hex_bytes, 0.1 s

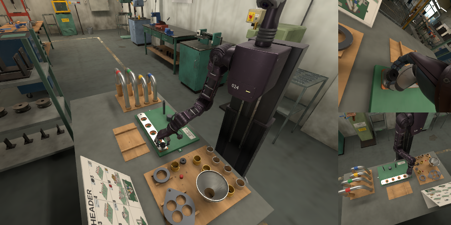R -30 693 616, 0 100 -1, -100 0 1, 35, tips 12 15 104, 20 63 106, 5 63 105, -8 33 55, -18 33 50. Base. Camera 741, 0 60 80, 100 -1 0

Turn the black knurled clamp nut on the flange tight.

7878328018087F57E4901800800800800800800800800800800800800800800800800800800
